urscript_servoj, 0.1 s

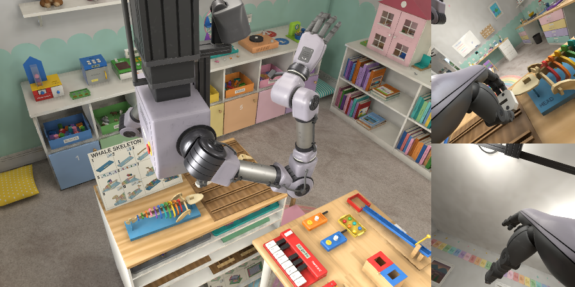R joints 57 6 132 -152 57 -170, 461 -76 964, 87 49 4, -2 -3 100, 96, tips 15 -12 123, 26 105 124, 5 106 125, -16 106 122, -40 102 103. L joints -33 28 111 79 -71 -94, 176 233 125, 1 -26 -97, -5 96 -26, 42, tips 15 -16 124, 23 -74 125, 5 -73 125, -12 -42 56, -28 -40 51. Torso joints 688. Base. Camera -214 -927 1388, 29 72 -64, 93 -36 2
servoj([1.0014, 0.1024, 2.2999, -2.6480, 0.9999, -2.9642]) # right
rq_move(0) # right
set_thumb([0.015, -0.012, 0.123]) # right
set_index([0.026, 0.105, 0.124]) # right
set_middle([0.005, 0.106, 0.125]) # right
set_ring([-0.016, 0.106, 0.122]) # right
set_little([-0.040, 0.102, 0.103]) # right
servoj([-0.5767, 0.4910, 1.9304, 1.3707, -1.2388, -1.6384]) # left
rq_move(144) # left
set_thumb([0.015, -0.016, 0.124]) # left
set_index([0.023, -0.074, 0.125]) # left
set_middle([0.005, -0.073, 0.125]) # left
set_ring([-0.012, -0.042, 0.056]) # left
set_little([-0.028, -0.040, 0.051]) # left
set_torso([0.688])
set_base([0.000, 0.000, 0.0000])

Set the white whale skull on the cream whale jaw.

servoj([1.0013, 0.1009, 2.3000, -2.6499, 1.0002, -2.9650]) # right
servoj([-0.6968, 0.4696, 2.0107, 1.3928, -1.1907, -1.6704]) # left
rq_move(183) # left
set_thumb([0.016, -0.033, 0.122]) # left
set_index([0.022, -0.067, 0.124]) # left
set_middle([0.005, -0.065, 0.123]) # left
set_ring([-0.011, -0.041, 0.056]) # left
set_little([-0.027, -0.039, 0.052]) # left
